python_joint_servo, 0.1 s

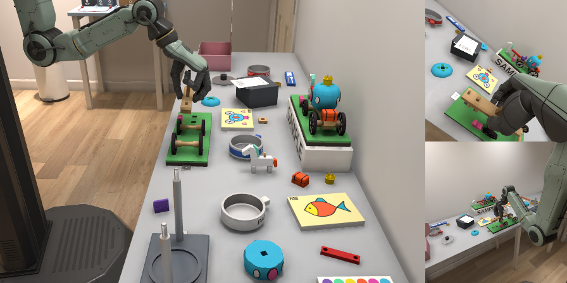R joints 22 -2 118 4 -86 -10, 498 -136 120, -11 -1 -99, 97 -20 -11, 26, tips 19 32 149, 30 76 150, 8 77 149, -14 51 68. Torso joints 718. Base. Camera 382 -1191 558, 15 86 -49, 98 -17 0
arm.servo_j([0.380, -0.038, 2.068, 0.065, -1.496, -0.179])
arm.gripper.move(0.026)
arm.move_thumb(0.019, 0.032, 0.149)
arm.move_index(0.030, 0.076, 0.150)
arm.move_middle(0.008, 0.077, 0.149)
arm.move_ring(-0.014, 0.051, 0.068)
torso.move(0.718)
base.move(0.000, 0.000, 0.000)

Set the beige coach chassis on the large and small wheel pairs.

arm.servo_j([0.511, 0.026, 2.028, 0.114, -1.543, -0.290])
arm.gripper.move(0.011)
arm.move_thumb(0.021, 0.043, 0.147)
arm.move_index(0.030, 0.070, 0.148)
arm.move_middle(0.008, 0.073, 0.148)
arm.move_ring(-0.013, 0.051, 0.068)
